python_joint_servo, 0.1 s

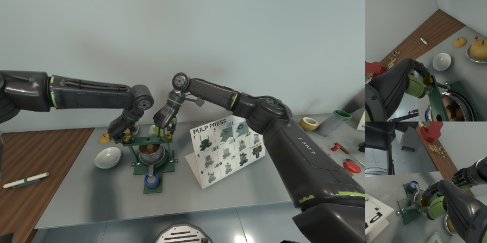R joints 87 14 -82 71 120 -85 -73, 454 27 224, -1 0 -100, -64 77 1, 23, tips 15 27 124, 24 65 125, 6 65 125, -10 41 65, -21 39 58. L joints 114 25 -120 100 98 -105 162, 452 202 220, -1 1 -100, 11 -99 -1, 25, tips 15 -27 124, 24 -67 126, 6 -66 126, -10 -40 66, -21 -39 60. Torso joints 448. Base. Camera 107 -6 623, 73 -6 -68, -8 -100 0
right.servo_j([1.515, 0.240, -1.429, 1.232, 2.100, -1.487, -1.278])
right.gripper.move(0.023)
right.move_thumb(0.015, 0.027, 0.124)
right.move_index(0.024, 0.065, 0.125)
right.move_middle(0.006, 0.065, 0.125)
right.move_ring(-0.010, 0.041, 0.065)
right.move_little(-0.021, 0.039, 0.058)
left.servo_j([1.984, 0.436, -2.087, 1.737, 1.711, -1.825, 2.836])
left.gripper.move(0.025)
left.move_thumb(0.015, -0.027, 0.124)
left.move_index(0.024, -0.067, 0.126)
left.move_middle(0.006, -0.066, 0.126)
left.move_ring(-0.010, -0.040, 0.066)
left.move_little(-0.021, -0.039, 0.060)
torso.move(0.448)
base.move(0.000, 0.000, 0.000)

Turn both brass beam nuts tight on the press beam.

right.servo_j([1.515, 0.240, -1.429, 1.234, 2.099, -1.486, -1.277])
right.gripper.move(0.007)
right.move_thumb(0.018, 0.052, 0.115)
right.move_index(0.022, 0.053, 0.121)
right.move_middle(0.006, 0.055, 0.120)
right.move_ring(-0.010, 0.041, 0.062)
right.move_little(-0.020, 0.039, 0.055)
left.servo_j([1.983, 0.437, -2.086, 1.739, 1.711, -1.824, 2.836])
left.gripper.move(0.007)
left.move_thumb(0.017, -0.049, 0.117)
left.move_index(0.023, -0.057, 0.123)
left.move_middle(0.006, -0.054, 0.121)
left.move_ring(-0.010, -0.040, 0.063)
left.move_little(-0.020, -0.039, 0.057)
